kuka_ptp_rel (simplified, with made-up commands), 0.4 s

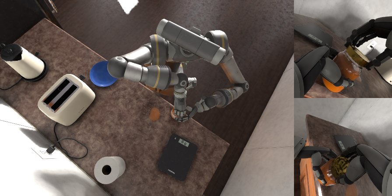R joints -11 141 67 137 80 -71 99, 562 -72 109, 2 3 -100, 100 0 2, 55, tips 5 7 104, 20 72 106, 5 76 105, -10 73 102, -23 71 92. L joints 76 40 -56 127 -121 27 -94, 563 -76 54, -31 -94 -17, -95 31 1, 66, tips 11 -2 104, 17 -80 105, 4 -81 106, -10 -80 102, -23 -78 91. Torso joints 122. Camera 796 -287 1011, -33 3 -94, 8 100 0

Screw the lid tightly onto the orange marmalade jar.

R: PTP_REL {A1 -0.22, A2 -0.58, A3 0.05, A4 0.41, A5 -0.63, A6 0.94, A7 -1.52}
R: GRIP(39.5)
R: SET_index({index_x -1.4, index_y -1.3, index_z -0.7})
R: SET_ring({ring_x -0.9, ring_y -0.2, ring_z 0.6})
L: PTP_REL {A1 2.06, A2 0.75, A3 -1.87, A4 -0.96, A5 4.20, A6 -1.67, A7 -2.73}
L: GRIP(51.4)
L: SET_thumb({thumb_x 1.1, thumb_y -0.1, thumb_z -0.1})
